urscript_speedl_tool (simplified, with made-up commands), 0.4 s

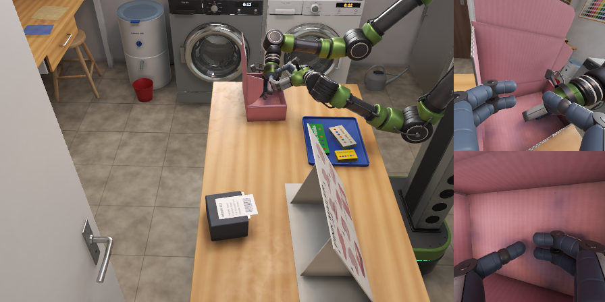R 148 1014 1373, -22 92 -34, -16 30 94, 9, tips 0 -14 129, 12 13 131, -12 12 131. L 170 864 1312, -84 30 45, 41 -17 89, 34, tips 0 26 129, 12 -25 131, -12 -24 131. Base. Camera 1025, 0 69 72, 100 0 0

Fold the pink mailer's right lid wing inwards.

right: speedl(in_tool([0.018, -0.017, -0.051, 0.00, 0.00, 0.00]), a=5)
right: rq_move(206)
right: set_thumb([0.000, -0.013, -0.001])
right: set_index([0.000, 0.016, -0.001])
right: set_middle([0.000, 0.016, -0.002])
left: speedl(in_tool([0.000, -0.001, 0.000, 0.00, 0.00, 0.00]), a=5)
left: rq_move(202)
left: set_thumb([0.000, -0.015, 0.000])
left: set_index([0.000, 0.015, 0.000])
left: set_middle([0.000, 0.015, 0.000])
set_base([0.000, 0.000, 0.000])
